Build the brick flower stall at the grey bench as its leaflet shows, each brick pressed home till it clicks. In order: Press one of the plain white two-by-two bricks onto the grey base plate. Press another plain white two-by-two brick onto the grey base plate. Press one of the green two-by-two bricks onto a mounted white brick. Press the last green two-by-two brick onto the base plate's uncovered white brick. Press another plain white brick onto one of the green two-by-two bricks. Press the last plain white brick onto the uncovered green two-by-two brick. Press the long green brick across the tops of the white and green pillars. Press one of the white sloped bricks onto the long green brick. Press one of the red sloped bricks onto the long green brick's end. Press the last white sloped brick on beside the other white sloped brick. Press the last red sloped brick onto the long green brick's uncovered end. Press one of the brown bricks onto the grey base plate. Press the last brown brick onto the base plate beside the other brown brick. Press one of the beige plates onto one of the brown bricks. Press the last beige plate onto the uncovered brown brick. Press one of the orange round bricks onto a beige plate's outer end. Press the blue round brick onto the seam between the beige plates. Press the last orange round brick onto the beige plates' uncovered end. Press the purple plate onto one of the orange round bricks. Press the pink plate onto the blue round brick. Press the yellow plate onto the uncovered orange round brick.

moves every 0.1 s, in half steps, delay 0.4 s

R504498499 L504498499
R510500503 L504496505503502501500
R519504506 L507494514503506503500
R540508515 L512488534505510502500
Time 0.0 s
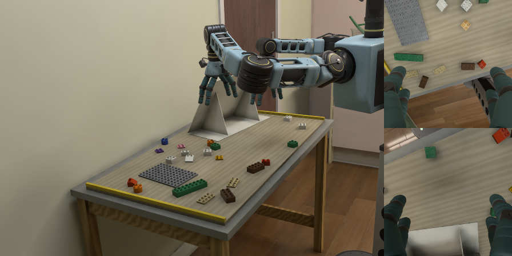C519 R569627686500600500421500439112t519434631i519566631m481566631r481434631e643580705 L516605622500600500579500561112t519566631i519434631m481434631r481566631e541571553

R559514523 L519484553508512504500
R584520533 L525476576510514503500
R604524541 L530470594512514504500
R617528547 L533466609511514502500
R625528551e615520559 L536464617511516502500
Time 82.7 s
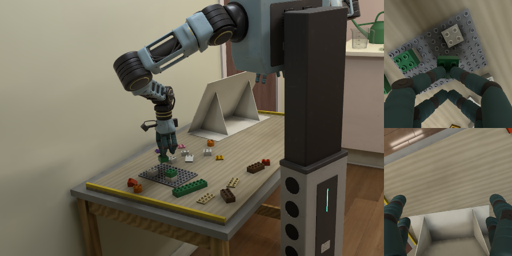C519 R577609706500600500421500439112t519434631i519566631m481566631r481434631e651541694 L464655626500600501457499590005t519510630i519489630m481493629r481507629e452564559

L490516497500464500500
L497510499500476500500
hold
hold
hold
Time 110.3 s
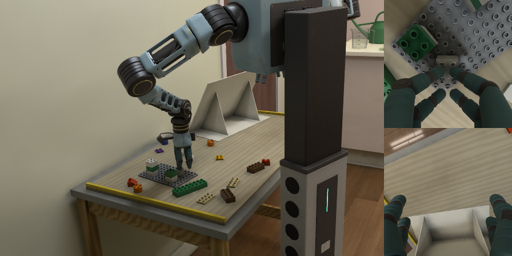C519 R577609706500600500421500439112t519434631i519566631m481566631r481434631e651541694 L481666618500600500481500598005t519509632i519487631m481490631r481509631e454569560

L499466496500510500500t500479489i500531483m500527483r500473483
L498460494500522500500t500484493i500523489m500518490r500482490
L495454487500532500500t500488495i500518492m500513494r500487493
L491452480500540500500
L484456467500544500500t500487494i500521490m500515492r500485492
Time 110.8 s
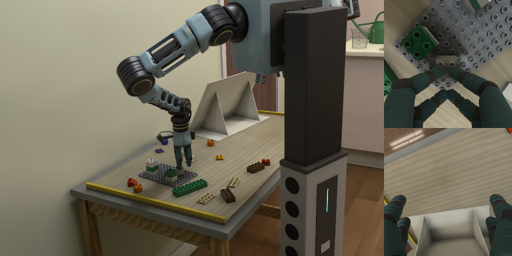C519 R577609706500600500421500439112t519434631i519566631m481566631r481434631e651541694 L480664618500600500482500598005t519508631i519487631m481494630r481505630e454568559

L477460459500546500500t500485492i500524488m500518489r500482489
L474470452500546500500t500483491i500527486m500521487r500479487
L474478452500546500500t500485493i500524488m500518490r500482490
L477490455500546500500t500483491i500527486m500521488r500479487
L482498462498546501500t500481490i500530483m500524485r500476485
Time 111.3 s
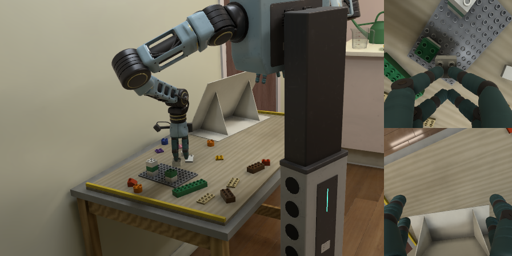C519 R577609706500600500421500439112t519434631i519566631m481566631r481434631e651541694 L478655614500600500508500600005t519507631i519486632m481494630r481505630e452562555

L485508471498546501500t500479488i500533480m500526482r500474482
L489516481498544501500t500480489i500531482m500525484r500475484
L494518489500540500500t500483491i500527486m500521488r500479487
L500516494500534500500t500484492i500525487m500519489r500481489
L501510497500524500500t500489494i500519491m500513493r500487493
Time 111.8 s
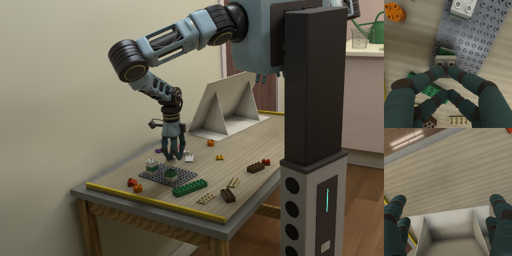C519 R577609706500600500421500439112t519434631i519566631m481566631r481434631e651541694 L473652605500600500541500591005t519507631i519486632m481495630r481505630e452554545

hold
Lt500489495
hold
hold
L504502501
